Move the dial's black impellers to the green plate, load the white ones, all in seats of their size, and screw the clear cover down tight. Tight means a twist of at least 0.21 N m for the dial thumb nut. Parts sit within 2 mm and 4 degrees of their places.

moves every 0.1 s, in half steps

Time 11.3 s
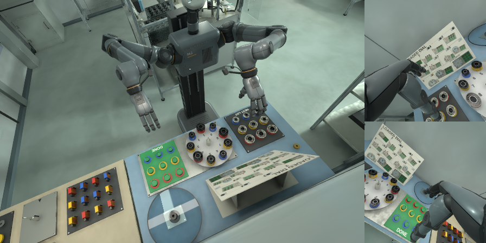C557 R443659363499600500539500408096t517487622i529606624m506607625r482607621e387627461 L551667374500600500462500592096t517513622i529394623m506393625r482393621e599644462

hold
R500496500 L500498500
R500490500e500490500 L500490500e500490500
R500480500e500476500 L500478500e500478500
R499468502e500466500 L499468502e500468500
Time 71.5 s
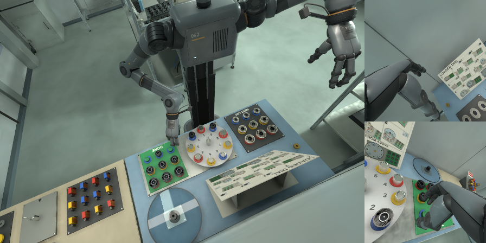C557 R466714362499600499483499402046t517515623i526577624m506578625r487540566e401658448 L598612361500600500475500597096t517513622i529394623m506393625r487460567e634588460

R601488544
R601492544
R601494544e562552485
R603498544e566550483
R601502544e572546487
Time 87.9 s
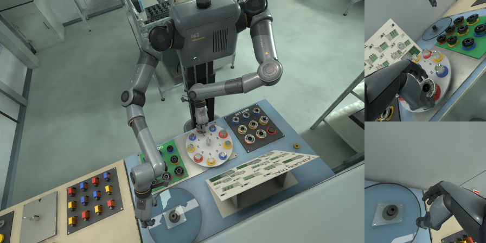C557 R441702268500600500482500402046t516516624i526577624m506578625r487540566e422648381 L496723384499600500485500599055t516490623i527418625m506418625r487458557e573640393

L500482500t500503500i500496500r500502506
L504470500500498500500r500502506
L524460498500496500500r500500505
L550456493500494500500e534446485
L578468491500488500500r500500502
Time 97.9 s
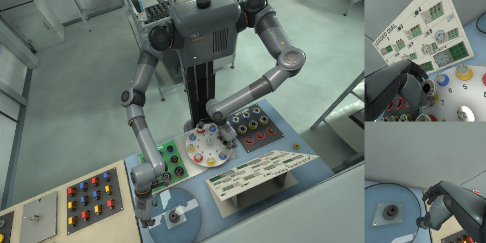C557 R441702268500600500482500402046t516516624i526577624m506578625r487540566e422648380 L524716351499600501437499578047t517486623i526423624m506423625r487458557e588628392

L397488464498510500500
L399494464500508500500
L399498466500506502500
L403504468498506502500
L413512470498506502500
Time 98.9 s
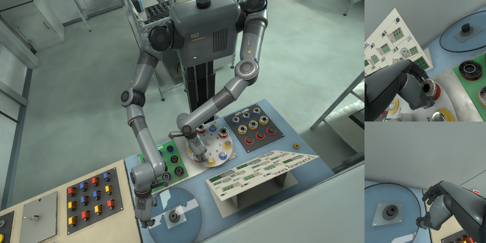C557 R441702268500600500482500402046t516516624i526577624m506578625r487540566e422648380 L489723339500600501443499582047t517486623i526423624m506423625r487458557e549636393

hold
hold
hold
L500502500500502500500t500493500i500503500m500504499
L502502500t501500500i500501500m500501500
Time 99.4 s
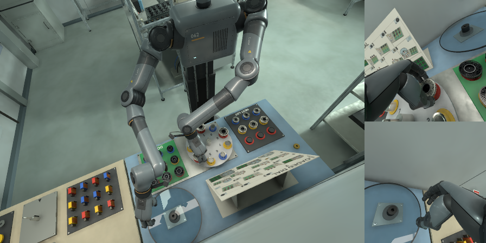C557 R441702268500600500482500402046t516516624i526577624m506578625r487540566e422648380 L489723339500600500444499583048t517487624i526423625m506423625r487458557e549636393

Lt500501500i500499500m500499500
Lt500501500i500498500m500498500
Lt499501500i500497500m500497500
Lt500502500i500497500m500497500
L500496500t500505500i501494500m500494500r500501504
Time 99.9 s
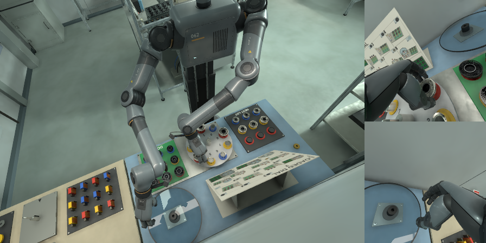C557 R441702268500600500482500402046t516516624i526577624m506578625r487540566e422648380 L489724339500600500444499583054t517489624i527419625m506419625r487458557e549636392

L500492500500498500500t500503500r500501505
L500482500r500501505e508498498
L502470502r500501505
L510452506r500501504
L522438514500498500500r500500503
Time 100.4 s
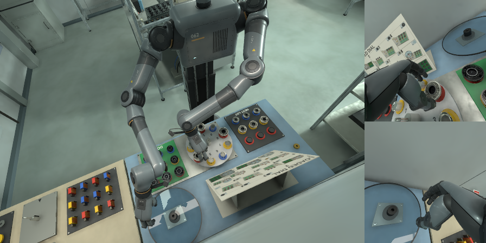C557 R441702268500600500482500402046t516516624i526577624m506578625r487540566e422648380 L491715340499600500443500582061t517492624i527415625m506415625r487460565e553633391

L548442527500494500500r500500502
L573456543500492500500
L585472550500492500500e592482496
L589486554502490500500e590492506
L591496554502488500500
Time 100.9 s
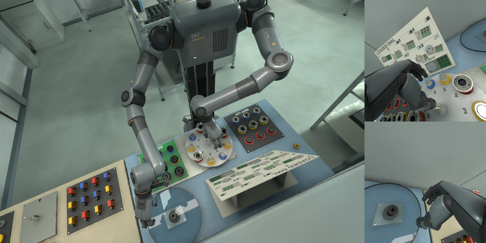C557 R441702268500600500482500402046t516516624i526577624m506578625r487540566e422648380 L511706352498600499437499578061t517492624i527415625m506415625r487460567e576627388

L591504554502488498500
L589510554502488498500
L589514554502486498500
L591516554502486498500
L591518554502486500500e571500537
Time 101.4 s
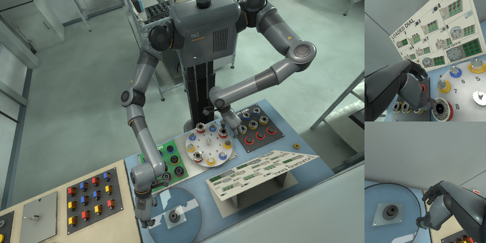C557 R441702268500600500482500402046t516516624i526577624m506578625r487540566e422648380 L536709366499600500428500570061t517492624i527415625m506415625r487460567e596624394

L589522552502486500500
L587526552502488498500
L585530553500488498500
L585532551500488500500
L583538549500492500500
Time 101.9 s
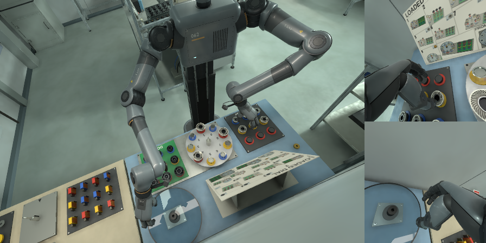C557 R441702268500600500482500402046t516516624i526577624m506578625r487540566e422647380 L560717381499600500421499561061t517492624i527415625m506415625r487460567e614623406

L579542549500494498500
L567546541502494498500
L553548531
L532540519500498500500
L514530510
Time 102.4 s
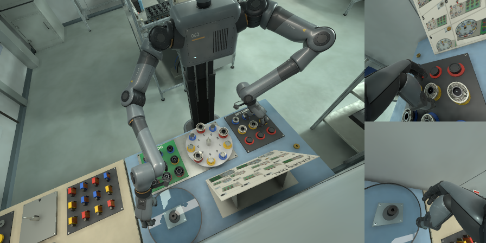C557 R441702268500600500482500402046t516516624i526577624m506578625r487540566e422648380 L574728389499600500418499558061t517492624i527415625m506415625r487460567e622624416

L504516502
L500504500
hold
hold
L500508500t500495500i499505500m500505500
L500516498
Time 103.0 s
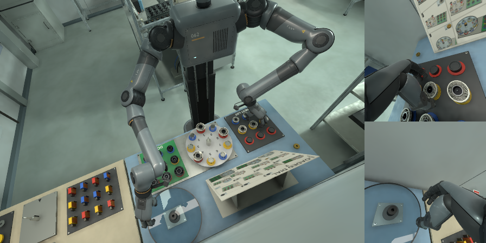C557 R441702268500600500482500402046t516516624i526577624m506578625r487540566e422647380 L574730389499600500418499558059t517491624i527416625m506416625r487460567e621626416

L500518500t500495500i499505500m500505500
L500516500t500496500i500505500m500505500
L498512500t500496500i500505500m500506500
L500506500t500496500i500505500m500506500
Lt500496500i500505500m500506500
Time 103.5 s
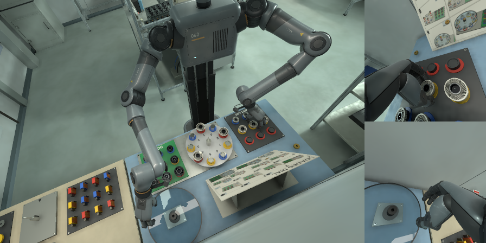C557 R441702268500600500482500402046t516516624i526577624m506578625r487540566e422647380 L574734389499600500418499558044t517484624i526424625m506425625r487460567e620629415

Lt500496500i500505500m500506500
Lt500501500i500505500m500500499
Lt500497500i500501500m500502499
Lt500491499i500502499m500504498r500500498
L498498502t501485498i500504499m500507498r500500497
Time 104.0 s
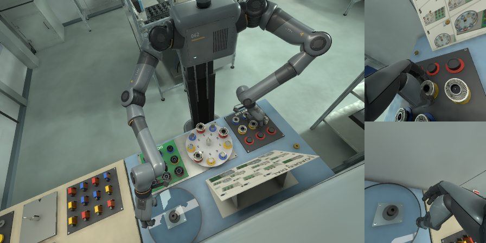C557 R441702268500600500482500402046t516516624i526577624m506578625r487540566e422648380 L574734389499600500418499558041t517484624i526427625m506427625r487460566e620628415

L498488502i500505499
L498474498t501486498i499507499m500508498r500500497
L484460484500502500500r500500497
L461452469r500500497
L443456453500502500500r500500497
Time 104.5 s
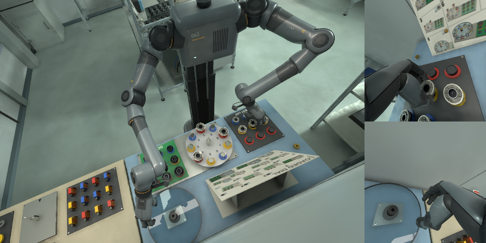C557 R442701268500600500482500402046t516516624i526577624m506578625r487540566e422647380 L570726386499600500419499559039t517483624i526427624m506427624r487460561e619625413

L429462441500504500500
L423470435500506500500r500499497
L421474435500506500500
L421478435500506500500e443514459
L421482433500508500500r500499499
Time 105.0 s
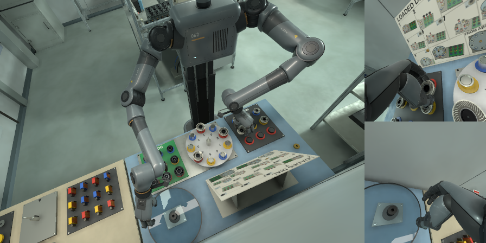C557 R441702268500600500482500402046t516516624i526577624m506578625r487540566e422648381 L549718369500600500422500563039t517483624i526428624m506427624r487459558e606627401

L419486433500508502500
L419486435498508502500
L421490435498508500500
L419492433500508500500
L419496433500508502500
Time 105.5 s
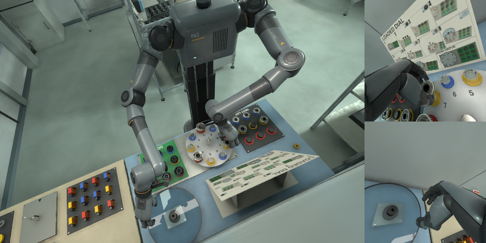C557 R441702268500600500482500402046t516516624i526577624m506578625r487540566e422648380 L527715350500600501427499568039t517483624i526428624m506427624r487458557e586629391

L421500433498506502500
L427508439498504500500e418520493
L433514445498504500500
L451526461
L474534476
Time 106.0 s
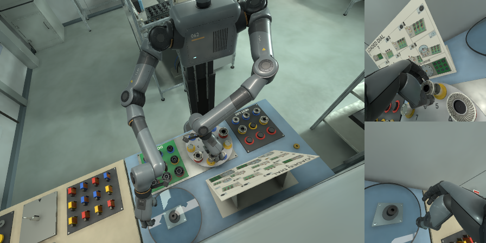C557 R441702268500600500482500402046t516516624i526577624m506578625r487540566e422647381 L508718335500600501430499571039t517483624i526428624m506427624r487458557e563634390

L490534490
L500526496
L502514500
hold
hold
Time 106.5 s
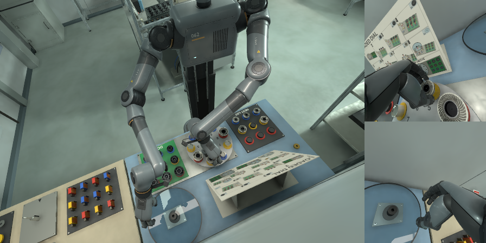C557 R441702268500600500482500402046t516516624i526577624m506578625r487540566e422647380 L506723333499600500430499571039t517483624i526427624m506427624r487458557e559636391

L502502500500502500500t500490498i500505499m500505499r500499500
Lt500496500i500502500m500502500r500499500
L502502500500502500500t500501500i500499500m500499500r500501500
Lt500501500m500499500r500501500
Lt500502500i500498500m500498500
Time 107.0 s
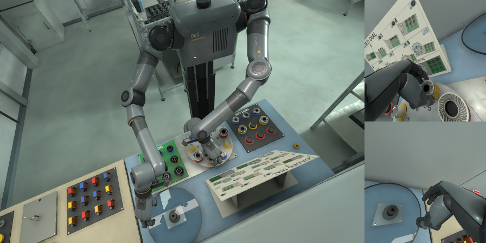C557 R441702268500600500482500402046t516516624i526577624m506578625r487540566e422647380 L506723333499600500431499572042t517485624i526426625m506426625r487458557e560636391

Lt500502500i500497500m500497500
L500496500500498500500t500505500i501493500m500494500r500500501
L500492500t500504500i501493500m500494500r500501505
L500482500t500502500m500495500r500502506
L502472502r500501506
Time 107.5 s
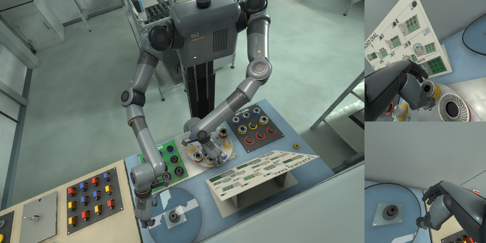C557 R441702268500600500482500402046t516516624i526577624m506578625r487540566e422647380 L507722333499600500430499572054t517489624i527419625m506419625r487459561e560635391

L516462514500498500500r500500505
L536456527500496500500
L559468543500496500500r500500502
L577482557500494500500e590488506
L585494562502490500500
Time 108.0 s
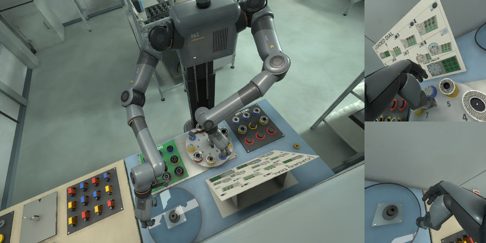C557 R441702268500600500482500402046t516516624i526577624m506578625r487540566e422648380 L518713342499600499428500569054t517489624i527418625m506418625r487460566e577630390

L585500562502490500500
L585504565502488498500
L583506565502488498500
L583510563502488500500
L585512563502486500500e571496539
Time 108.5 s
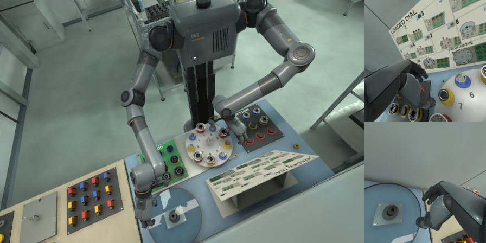C557 R441702268500600500482500402046t516516624i526577624m506578625r487540566e422648380 L541714359499600499421499561054t517489624i527418625m506418625r487460566e599626396

L585514565502486498500e567498543
L585514563500486498500
L583516563500486500500
L581516563502488500500
L581518563502488498500
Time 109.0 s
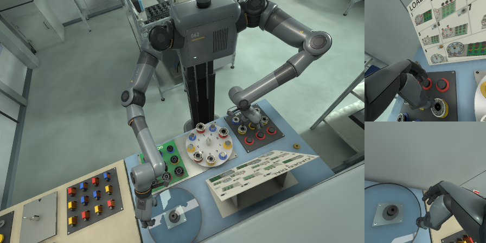C557 R441702268500600500482500402046t516516624i526577624m506578625r487540566e422647380 L565718376499600500414499551054t517489624i527418625m506418625r487460566e616624409

L581522561500490498500
L581526561500490500500
L579526559500492500500
L571530553
L557530543502498500500
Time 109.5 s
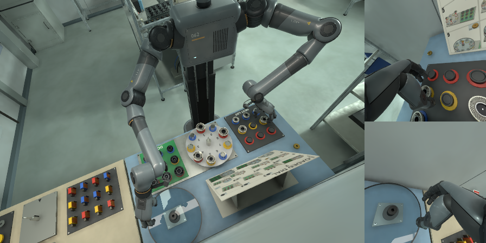C557 R441702268500600500482500402046t516516624i526577624m506578625r487540566e422647380 L586725392499600499410499544054t517489624i527418625m506418625r487460566e628620424

L537528529
L518522514500498500500
L508514504
hold
hold
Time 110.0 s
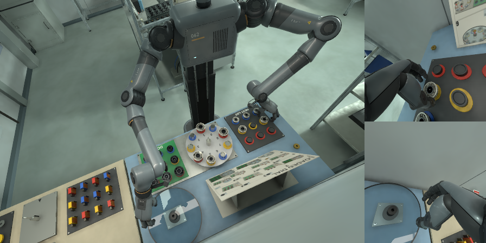C557 R441702268500600500482500402046t516516624i526577624m506578625r487540566e422647380 L592730396499600500410499543054t517489624i527418625m506418625r487460566e630621428

hold
L498514500t500495500i500505500m500505500
L498528500
L500522500t500495500i500505500m500505500
L500510500t500496500i500505500m500505500
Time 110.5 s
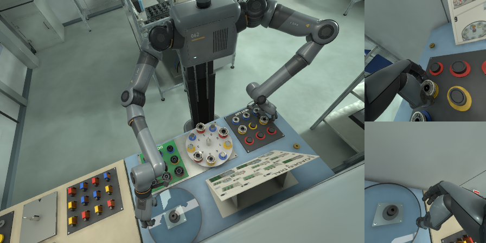C557 R441702268500600500482500402046t516516624i526577624m506578625r487540566e422647380 L591734396499600500410499543044t517484624i526423625m506423625r487460566e629624427

Lt500496500i500505500m500505500
L500500500t500496500i500505500m500505500
Lt500497500i500501500m500501500
Lt500492499i500502500m500503499r500500498
Lt501487498i500505499m500505498r500500497
L500498500
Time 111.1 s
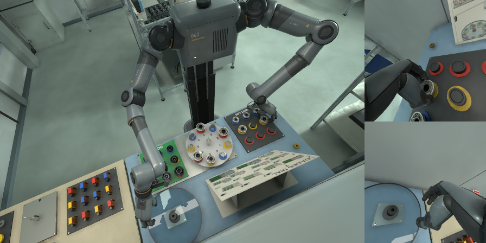C557 R441702268500600500482500402046t516516624i526577624m506578625r487540566e422647380 L591734396499600500410499543040t517482624i526426625m506426625r487460565e629624427

L500488500t501486498i499508499m500508498r500500497
L498474498r500500497
L484460490
L466450479500502500500t501486497r500500497
L445452463500504498500
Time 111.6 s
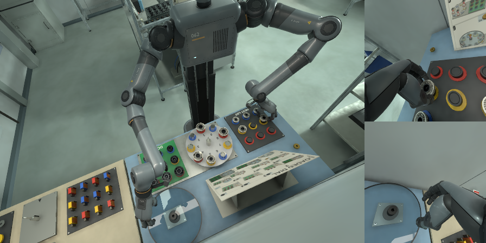C557 R441701268500600500482500402046t516516624i526577624m506578625r487540566e422647380 L588726394499600500410499544039t517482624i526427625m506426625r487460560e629620426

L427458451500506498500
L419466445500506500500r500499498
L419474443500508500500
L417478445500508500500
L417482445500508502500r500499499
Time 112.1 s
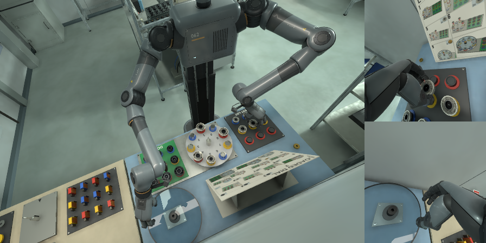C557 R441702268500600500482500402046t516516624i526577624m506578625r487540566e422647380 L566717379500600500413500549039t517482623i526427625m506426625r487459558e618624411

L417486443500510502500
L415488441500510500500
L415494443500508500500
L417498445500508500500
L423504447
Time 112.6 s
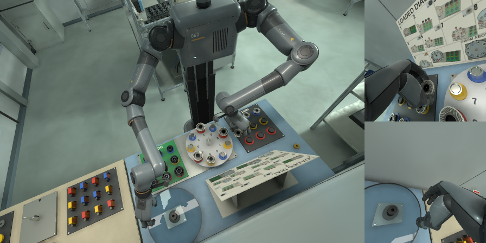C557 R441702268500600500482500402046t516516624i526577624m506578625r487540566e422647380 L543715364500600501417499556039t517482623i526427625m506426625r487458557e599628397

L431514455498504502500
L451528469
L474536482
L492534494500502500500
L500524498
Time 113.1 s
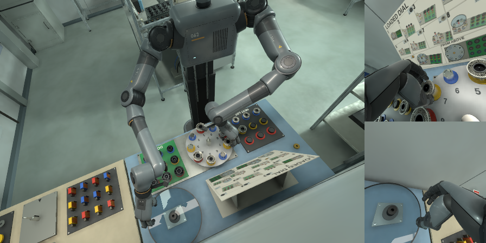C557 R441702268500600500482500402046t516516624i526577624m506578625r487540566e422647380 L531722356500600501419499558039t517482623i526427625m506426625r487458557e587634394

L502512500
hold
hold
Lt501493499i500504499m500504499
L500502502500502500500t500501500i500501500m500501500
